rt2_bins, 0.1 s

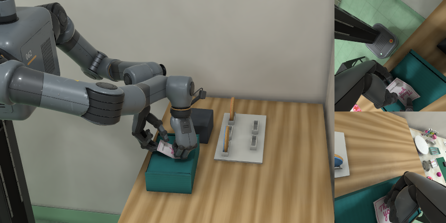R 509 72 872, -36 28 -89, 48 -76 -43, 0, tips 23 43 81, 23 42 121, 6 44 75, -13 40 67. L 444 84 897, 72 -27 -64, 68 7 73, 23, tips 17 -28 124, 25 -67 124, 6 -67 125, -13 -40 66. Base. Camera 726 -1244 1781, -16 85 -50, 99 16 -4

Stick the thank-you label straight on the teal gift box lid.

0 128 128 128 128 128 128 255 128 128 128 128 129 128 128 128 128 128 128 128 125 128 128 128 128 128 195 128 128 128 128 128 128 128 128 128 128 128 128 128 128 128
